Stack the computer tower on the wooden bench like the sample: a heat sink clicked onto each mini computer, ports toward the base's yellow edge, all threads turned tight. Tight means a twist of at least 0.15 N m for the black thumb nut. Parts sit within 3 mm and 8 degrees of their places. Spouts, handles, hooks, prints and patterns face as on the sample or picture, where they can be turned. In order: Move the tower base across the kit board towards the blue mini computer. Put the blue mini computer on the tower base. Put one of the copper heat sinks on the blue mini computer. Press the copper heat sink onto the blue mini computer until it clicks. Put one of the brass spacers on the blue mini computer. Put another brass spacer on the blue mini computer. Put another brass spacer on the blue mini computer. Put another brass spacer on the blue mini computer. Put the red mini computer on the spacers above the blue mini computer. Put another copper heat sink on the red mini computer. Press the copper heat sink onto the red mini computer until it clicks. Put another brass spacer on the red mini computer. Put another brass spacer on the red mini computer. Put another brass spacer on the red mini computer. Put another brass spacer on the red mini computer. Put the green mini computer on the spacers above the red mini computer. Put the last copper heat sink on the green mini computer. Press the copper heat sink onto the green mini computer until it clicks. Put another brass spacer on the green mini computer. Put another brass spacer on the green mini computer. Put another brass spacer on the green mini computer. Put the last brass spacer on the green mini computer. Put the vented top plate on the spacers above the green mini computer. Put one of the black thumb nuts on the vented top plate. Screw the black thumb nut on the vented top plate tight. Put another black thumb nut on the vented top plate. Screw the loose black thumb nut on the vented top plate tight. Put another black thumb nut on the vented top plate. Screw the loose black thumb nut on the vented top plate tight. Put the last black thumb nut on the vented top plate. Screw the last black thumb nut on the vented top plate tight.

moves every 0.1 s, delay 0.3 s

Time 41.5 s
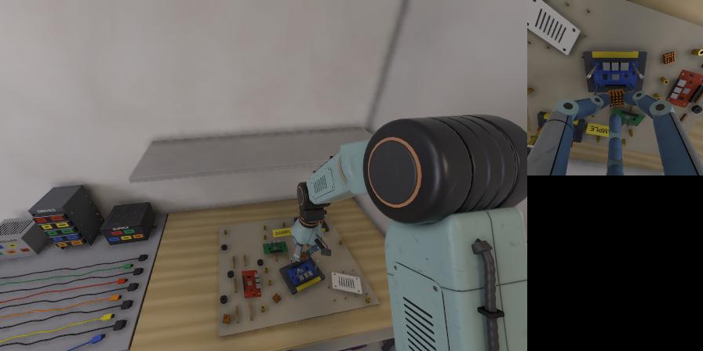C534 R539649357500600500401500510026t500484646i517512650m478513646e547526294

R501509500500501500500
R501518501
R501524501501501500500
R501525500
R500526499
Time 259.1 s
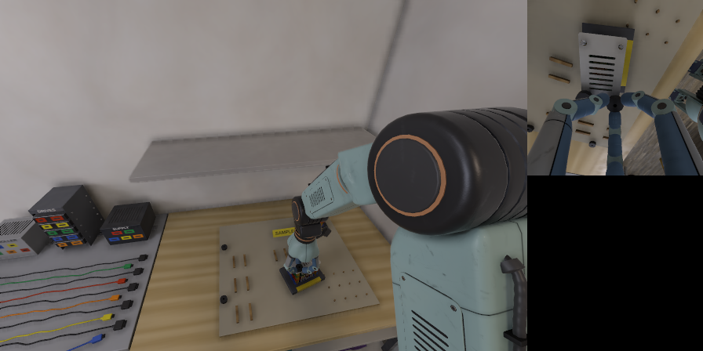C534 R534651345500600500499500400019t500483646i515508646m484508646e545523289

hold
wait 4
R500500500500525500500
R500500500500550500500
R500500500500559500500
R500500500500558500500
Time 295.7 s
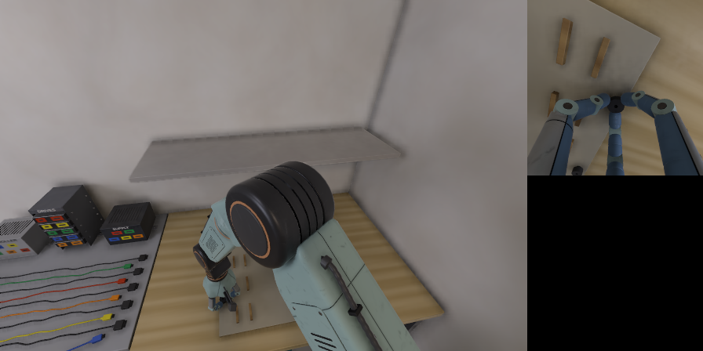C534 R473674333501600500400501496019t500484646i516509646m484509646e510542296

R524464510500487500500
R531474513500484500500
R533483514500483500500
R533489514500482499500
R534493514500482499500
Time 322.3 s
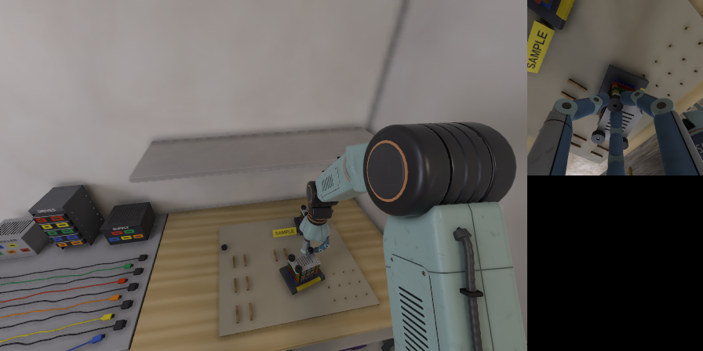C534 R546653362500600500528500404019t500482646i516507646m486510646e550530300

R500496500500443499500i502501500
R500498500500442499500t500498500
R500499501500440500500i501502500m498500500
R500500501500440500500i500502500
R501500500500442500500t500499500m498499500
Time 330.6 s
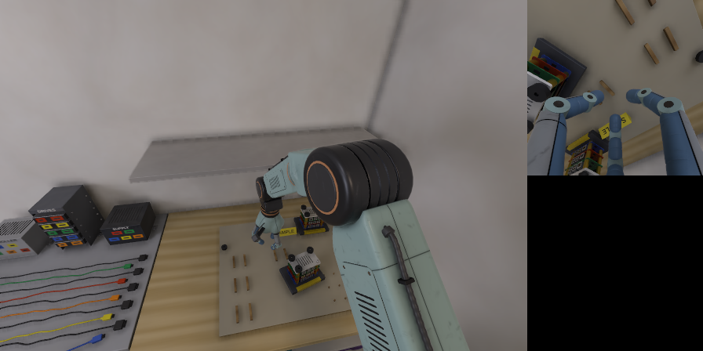C534 R508655373500600501444499583036t500474646i523513647m478513647e534538306

R450517513500459500500
R452516512500461500500
R454515511500462500500
R464512509500470500500
R475509507500479500500
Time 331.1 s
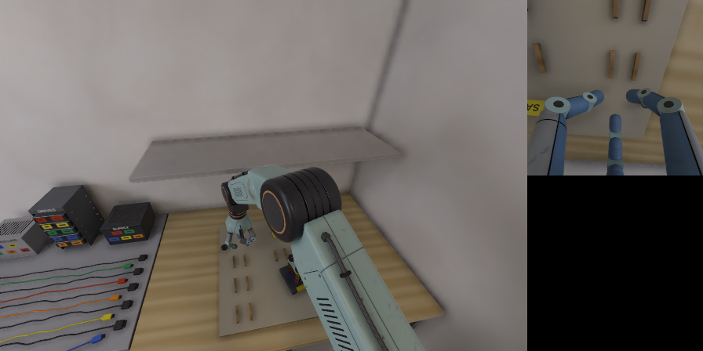C534 R481664380500600501402500519036t500474646i523513647m477513647e518555313

R488504504500490500500
R496501501500497501500
hold
hold
R500507500
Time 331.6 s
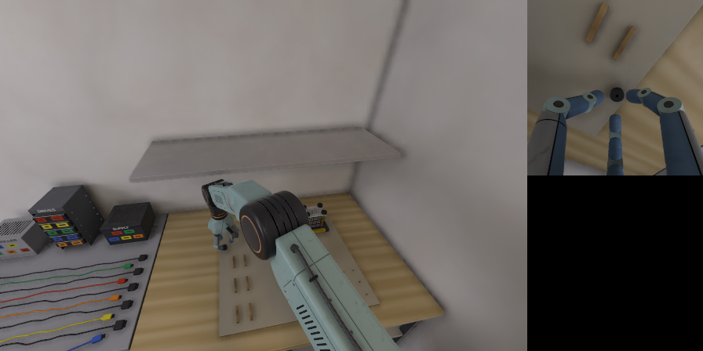C534 R466669384500600500402500478036t500474646i523513647m477513647e509570317

R499515500
R499516500
R499512500
R500507500
hold
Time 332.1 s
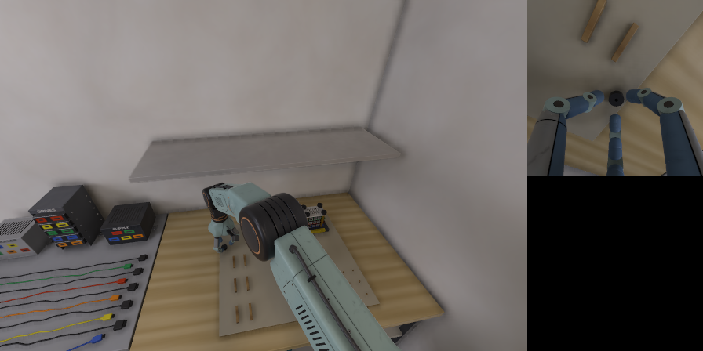C534 R466674384500600500402500478036t500474646i523513647m477513647e508573318

hold
Rt500505500i494497500m505497500
Rt500502500i497499499m502499499
Rt500504499i493497498m506496498
Rt500504500i495498500m504497500
Ri497498501m503498501
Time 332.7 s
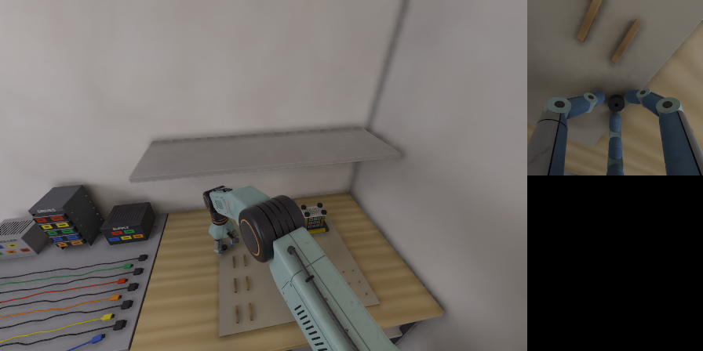C534 R466675384500600500402500478031t500477646i521511647m479512647e508574318

Rt500503501i497498501m503499501
Rt500504500m503498500
Rt500502499i496498498m504498498
Rt500504498i493496496m507496496
hold
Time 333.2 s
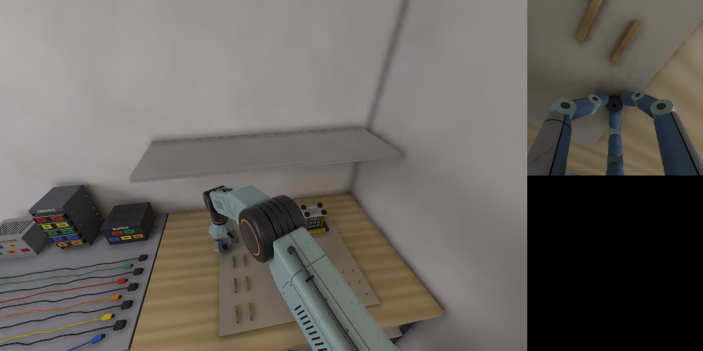C534 R466675384500600500402500478021t500482647i515509647m484509647e508574318

R500498499t500504498m505497497
R502489499502499501500
R505479498504498502500i495497497
R517472493504494502500
R529471489504489501500
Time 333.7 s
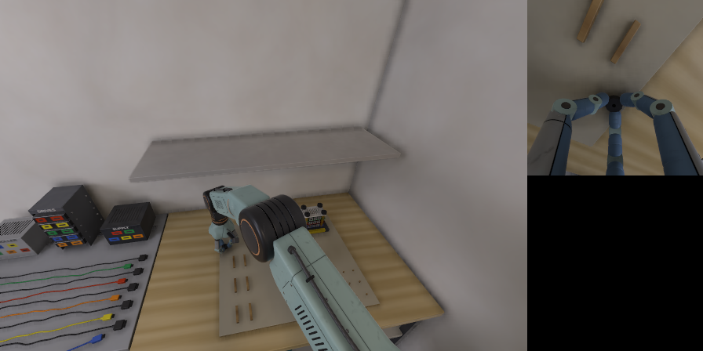C534 R466675383499600500402499478019t500482646i514508646m485509646e508574318

R538474486503485500500
R542481485501484499500
R544484484499483498500
R544486484499483497500
R544486484499483497500
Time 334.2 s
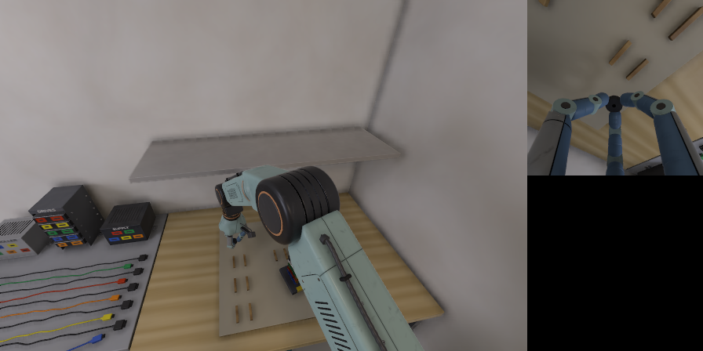C534 R480661378496600507408499460019t500482646i514508646m485509646e517553311

R544486485499483498500
R544486484499483498500
R544487484499483497500
R543487485499483497500
R543487485498483498500
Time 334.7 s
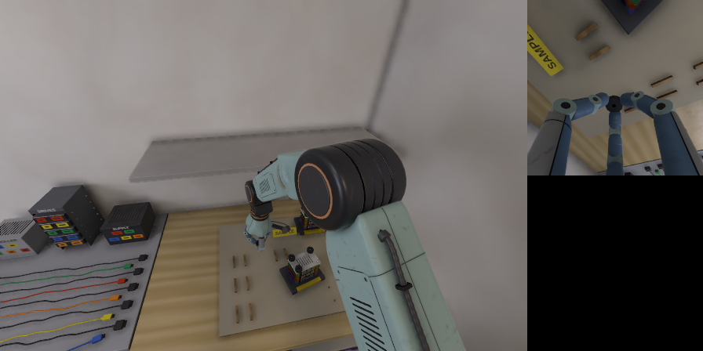C534 R507652368497600505428502431019t500482646i514508646m485509646e533535302

R544486484498483498500
R544486484498483498500
R543488484499483499500
R543491484499483499500
R539497486499484499500
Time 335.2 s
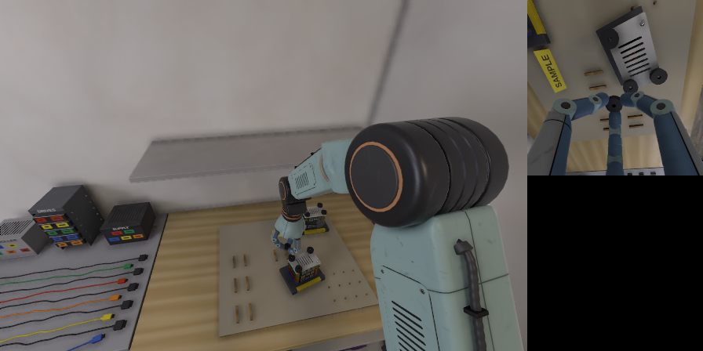C534 R528645360499600503451502413019t500482646i514508646m485509646e542527295

R534505488498486499500
R522513493499491499500
R511517497499496499500
R503511499
R500504500
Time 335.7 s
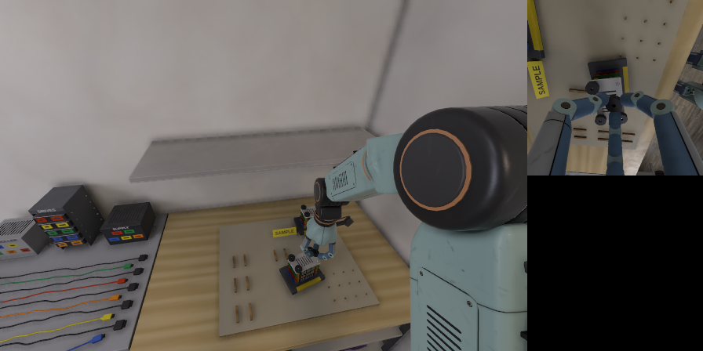C534 R549644352499600500478500402019t500482646i514508646m485509646e551522288

Rt500505497i495497498m504497498
hold
R500500500
R501502500501499500500
R502504501
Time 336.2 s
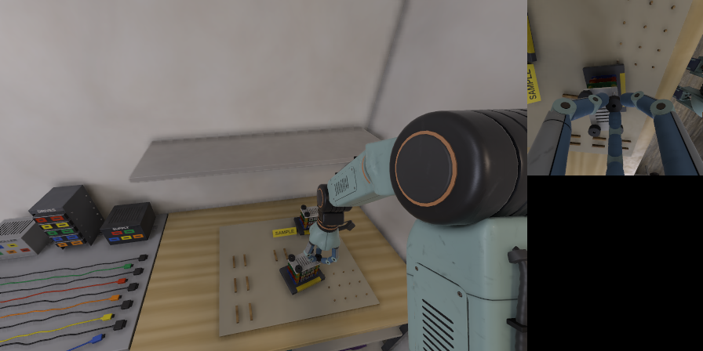C534 R550648352500600500480500402019t500482645i515508646m485509646e552523291

R501505501
R500505501
R500505500
R500505500
R500506500
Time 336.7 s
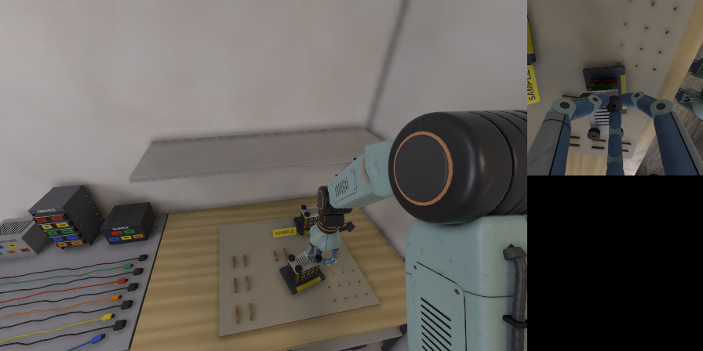C534 R551650352500600500481500402019t500482645i515508646m485509646e552524292

R500505500
R500503500
hold
hold
R500501500500525500500
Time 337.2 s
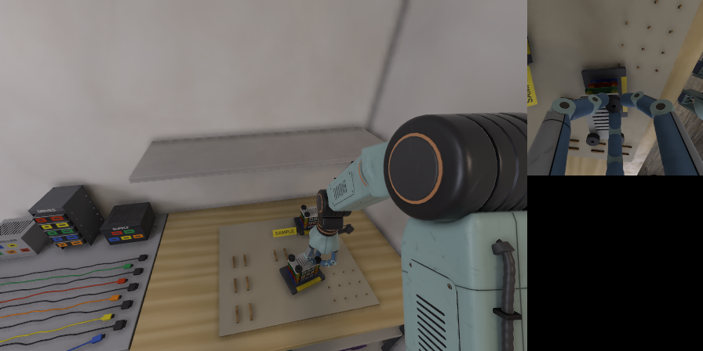C534 R551652352500600501481500402019t500482645i514508646m485508646e552525293

R500501500500550500500
R500502500500558501500
R501502500500558501500
R501501500500560500500
R501501500499559500500
R501501500500559501500
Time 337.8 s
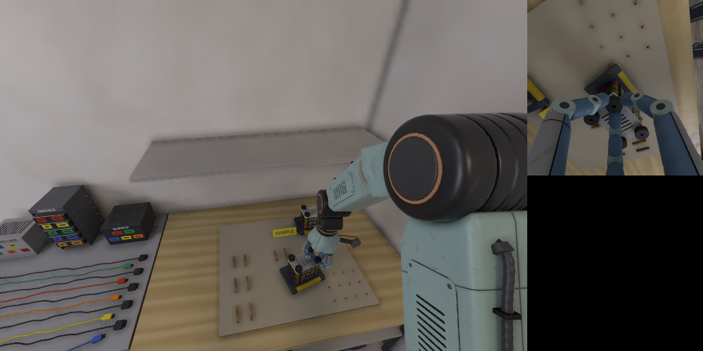C534 R551652352500600501415500447019t500482645i514508646m484509646e552525293

R501501500500560501500
R501502499500560501500t500503500i495496498m505495498
R501502499500561501500
R501501499499561501500
R501502499499561501500
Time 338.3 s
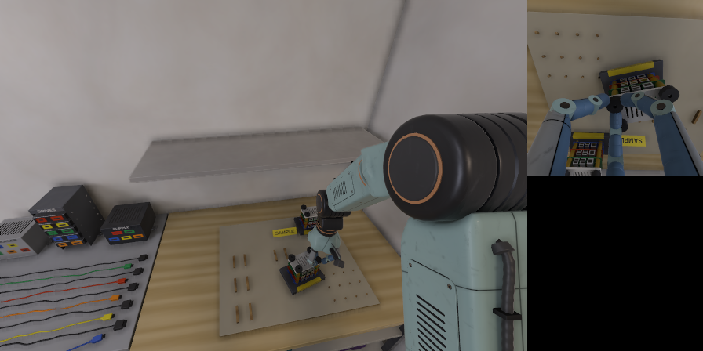C534 R551652352500600501415499552019t500483645i515509646m485510646e552525293

R501502499499559500500
R501502499500559500500
R501502499500560501500
R501502498500559501500
R501502498499560501500
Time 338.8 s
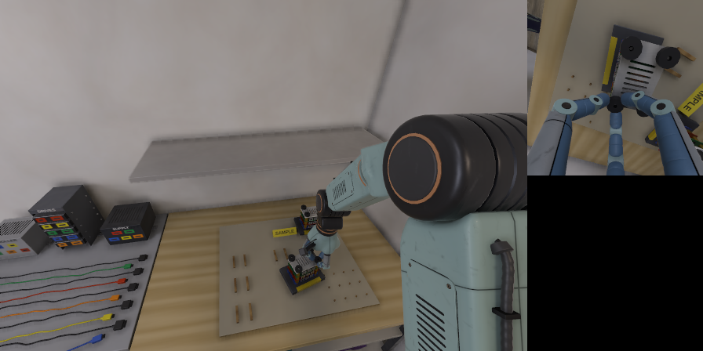C534 R551652352500600501512499599019t500483646i515509646m486510646e552525293

R501502499499560501500t500503498i493497497m502494498
R501502499500560501500
R500502498500560500500
R500502498499560500500
R500502499499560501500
